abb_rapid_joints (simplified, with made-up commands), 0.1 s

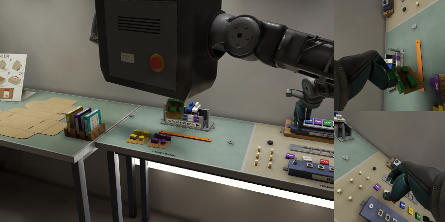R joints -16 82 -11 127 49 -40 29, 424 -327 173, 0 0 -100, 94 35 0, 36, tips 15 21 124, 24 72 125, 6 73 125, -10 40 66. L joints 70 56 -99 137 30 -84 45, 387 193 190, 5 49 -87, -83 50 23, 15, tips 15 -25 124, 15 -65 125, 7 -45 63, -10 -43 56. Torso joints 441. Base. Camera -686 -541 650, 74 55 -38, 60 -80 0
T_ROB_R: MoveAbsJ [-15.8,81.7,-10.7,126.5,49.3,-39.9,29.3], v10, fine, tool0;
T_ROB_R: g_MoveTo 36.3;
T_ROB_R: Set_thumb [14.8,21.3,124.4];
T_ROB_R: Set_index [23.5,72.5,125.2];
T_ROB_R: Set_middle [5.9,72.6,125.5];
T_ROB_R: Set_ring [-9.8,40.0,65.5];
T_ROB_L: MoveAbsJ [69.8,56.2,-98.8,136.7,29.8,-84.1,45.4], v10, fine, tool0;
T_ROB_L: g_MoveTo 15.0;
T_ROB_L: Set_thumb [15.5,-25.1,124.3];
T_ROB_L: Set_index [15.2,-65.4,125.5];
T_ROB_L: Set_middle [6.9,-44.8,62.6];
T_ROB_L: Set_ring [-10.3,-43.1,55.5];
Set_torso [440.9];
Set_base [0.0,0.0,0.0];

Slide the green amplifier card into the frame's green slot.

T_ROB_R: MoveAbsJ [-15.8,81.8,-10.7,126.6,49.4,-39.9,29.3], v10, fine, tool0;
T_ROB_R: Set_thumb [14.7,21.4,124.4];
T_ROB_R: Set_index [23.5,73.0,125.1];
T_ROB_R: Set_middle [5.8,72.9,125.0];
T_ROB_R: Set_ring [-9.8,40.4,65.5];
T_ROB_L: MoveAbsJ [73.4,48.2,-99.8,129.0,30.3,-98.4,51.8], v400, fine, tool0;
T_ROB_L: g_MoveTo 0.3;
T_ROB_L: Set_thumb [18.5,-57.2,112.4];
T_ROB_L: Set_index [21.0,-33.8,112.1];
T_ROB_L: Set_ring [-10.2,-43.2,55.4];
